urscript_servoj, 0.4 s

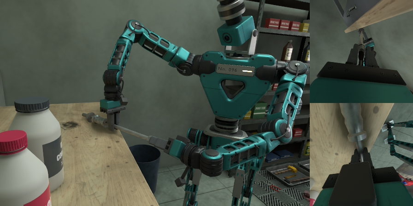R joints -34 126 -1 104 -60 48 -61, 392 -427 26, 1 3 -100, -96 29 0, 15. L joints 50 -8 -51 43 121 -68 -131, 461 -201 43, -29 -95 -7, 76 -27 59, 23. Torso joints 216. Camera 1074 44 377, -88 -37 -28, -40 91 6
servoj([-0.5882, 2.2060, -0.0137, 1.8070, -1.0460, 0.8296, -1.0618]) # right
rq_move(216) # right
servoj([0.8722, -0.1315, -0.8869, 0.7509, 2.1101, -1.1917, -2.2808]) # left
rq_move(192) # left
set_torso([0.216])

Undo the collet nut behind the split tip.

servoj([-0.5696, 2.2090, -0.0201, 1.8133, -1.0436, 0.8376, -1.0568]) # right
rq_move(255) # right
servoj([0.9048, -0.1042, -0.9854, 0.7638, 2.2145, -1.1523, -1.4510]) # left
rq_move(255) # left
set_torso([0.215])
